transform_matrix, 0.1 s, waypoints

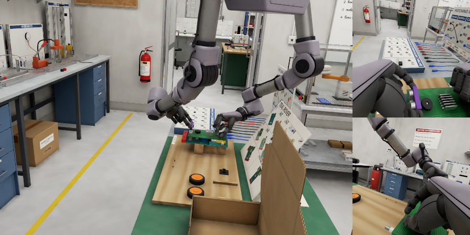R 180 -52 110, -11 61 -79, 60 67 44, 0, tips 15 38 124, 21 56 125, 5 43 74, -11 40 66, -27 38 59. L 303 13 132, -49 -46 -74, -74 67 7, 26, tips 14 -18 124, 23 -73 126, 5 -45 63, -12 -43 56, -28 -40 51. Base. Camera -646 940 597, 71 -63 -31, -65 -76 6
right matrix: -0.795 0.597 -0.112 0.180 0.420 0.673 0.609 -0.052 0.438 0.437 -0.786 0.110; gripper: 0.000; thumb: 0.015 0.038 0.124; index: 0.021 0.056 0.125; middle: 0.005 0.043 0.074; ring: -0.011 0.040 0.066; little: -0.027 0.038 0.059
left matrix: -0.464 -0.736 -0.493 0.303 -0.575 0.674 -0.464 0.013 0.674 0.068 -0.736 0.132; gripper: 0.026; thumb: 0.014 -0.018 0.124; index: 0.023 -0.073 0.126; middle: 0.005 -0.045 0.063; ring: -0.012 -0.043 0.056; little: -0.028 -0.040 0.051
base: 0.000 0.000 0.000

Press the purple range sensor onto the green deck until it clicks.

right matrix: -0.795 0.596 -0.112 0.179 0.422 0.676 0.604 -0.053 0.436 0.433 -0.789 0.107; gripper: 0.010; thumb: 0.009 0.024 0.126; ring: -0.012 0.041 0.065
left matrix: -0.458 -0.742 -0.490 0.303 -0.585 0.667 -0.462 0.013 0.669 0.075 -0.739 0.132; gripper: 0.010; thumb: 0.018 -0.040 0.119; index: 0.021 -0.050 0.120; little: -0.027 -0.040 0.051
